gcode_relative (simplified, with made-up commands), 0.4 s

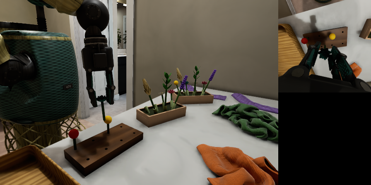R 632 -237 171, 11 -5 -99, 63 77 3, 35. Camera 945 -607 334, -43 85 -29, 89 46 2

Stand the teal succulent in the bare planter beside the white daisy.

G91 G1 X-19.6 Y86.9 Z15.9 A-1.8 B-3.8 C2.3 S33.3
